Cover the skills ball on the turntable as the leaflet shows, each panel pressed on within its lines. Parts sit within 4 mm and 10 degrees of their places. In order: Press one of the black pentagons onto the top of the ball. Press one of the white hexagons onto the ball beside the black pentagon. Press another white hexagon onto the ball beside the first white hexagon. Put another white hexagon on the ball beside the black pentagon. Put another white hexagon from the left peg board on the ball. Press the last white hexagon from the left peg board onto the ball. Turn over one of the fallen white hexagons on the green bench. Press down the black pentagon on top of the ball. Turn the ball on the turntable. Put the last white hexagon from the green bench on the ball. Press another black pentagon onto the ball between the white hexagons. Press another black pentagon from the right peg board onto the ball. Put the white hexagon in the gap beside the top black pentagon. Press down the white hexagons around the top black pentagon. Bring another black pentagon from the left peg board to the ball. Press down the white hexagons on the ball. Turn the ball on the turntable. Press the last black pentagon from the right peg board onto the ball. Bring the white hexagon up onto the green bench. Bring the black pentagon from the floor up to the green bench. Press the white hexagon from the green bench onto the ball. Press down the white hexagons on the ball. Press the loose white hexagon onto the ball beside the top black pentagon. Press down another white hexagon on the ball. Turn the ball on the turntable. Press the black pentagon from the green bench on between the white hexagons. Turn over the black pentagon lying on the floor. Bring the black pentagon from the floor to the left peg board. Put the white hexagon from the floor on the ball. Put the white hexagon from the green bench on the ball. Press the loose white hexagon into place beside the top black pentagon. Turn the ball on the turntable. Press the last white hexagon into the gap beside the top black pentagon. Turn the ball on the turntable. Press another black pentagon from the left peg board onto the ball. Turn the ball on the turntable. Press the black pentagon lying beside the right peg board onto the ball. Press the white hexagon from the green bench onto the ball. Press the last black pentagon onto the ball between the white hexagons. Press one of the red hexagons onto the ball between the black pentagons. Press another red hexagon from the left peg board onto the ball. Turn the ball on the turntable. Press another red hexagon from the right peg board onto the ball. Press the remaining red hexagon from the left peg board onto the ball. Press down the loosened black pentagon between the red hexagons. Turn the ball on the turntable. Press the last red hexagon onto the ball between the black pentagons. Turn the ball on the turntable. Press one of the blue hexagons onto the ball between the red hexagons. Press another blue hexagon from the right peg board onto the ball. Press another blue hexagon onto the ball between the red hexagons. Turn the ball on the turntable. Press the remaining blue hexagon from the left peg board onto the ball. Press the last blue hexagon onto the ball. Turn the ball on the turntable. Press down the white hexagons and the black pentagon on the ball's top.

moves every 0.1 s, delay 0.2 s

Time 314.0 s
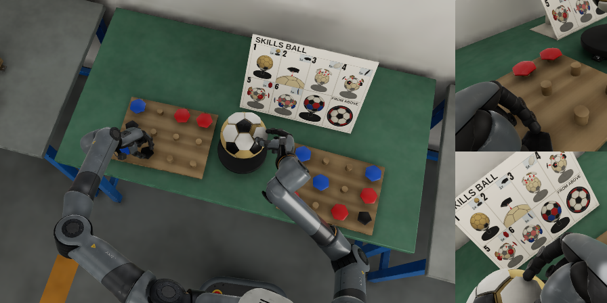C571 R531829373429553547570547554020t516522623i526572625m506545563r486543557e593846280 L433879379533591475452493413012t517473623i525435625m506455564r486458556e405796292

R497503503
R498503501
R498502501e503499500
R499502500
R500501500
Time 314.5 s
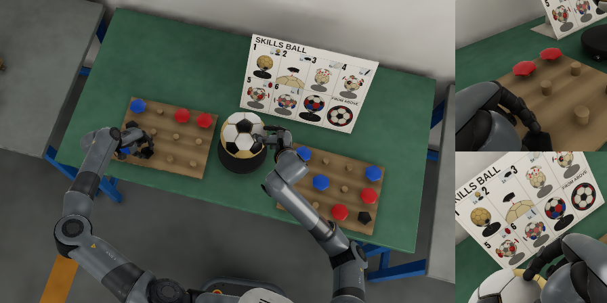C571 R530831376428554544569548554020t516522623i526572625m506545563r486543557e592845282 L433879379533591475452493413012t517473623i525435625m506455564r486458556e405796292

hold
Rr500500499
Rt501508498i499492498
Rt501510498i499490498
Rt501511498i499489498
R499502500t501508499i499492499m500499503r500499503
Rt501502500i500497500m500500506r500499505
R498503500t500499500i500501500m500498508r500496507
R497503501t500498500i500502500m500499508r500498507
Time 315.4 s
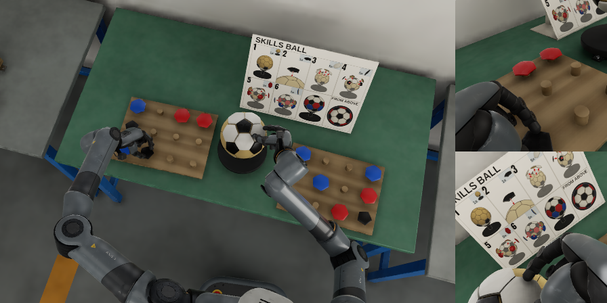C571 R529832376428554544569548554020t516521623i526571625m506545564r486542557e593845282 L433879379533591475452493413012t517473623i525435625m506455564r486458556e405796292

R497504501t500498500m500500506r500500506
R497504501i500502500
Rt500498500r500501502
Ri500503500
hold
